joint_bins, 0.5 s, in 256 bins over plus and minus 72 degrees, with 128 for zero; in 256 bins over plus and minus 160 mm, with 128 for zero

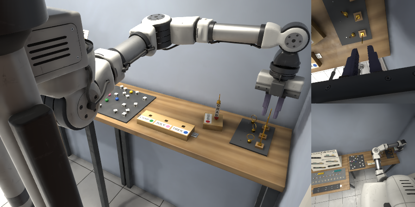R joints -14 99 88 91 81 92 96, 703 -290 944, -1 0 -100, 11 -99 0, 20. Torso joints 616. Base. Camera 50 -386 1323, 66 54 -52, 63 -77 -1

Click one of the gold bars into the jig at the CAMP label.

128 126 130 128 130 126 128 46 128 128 128 128
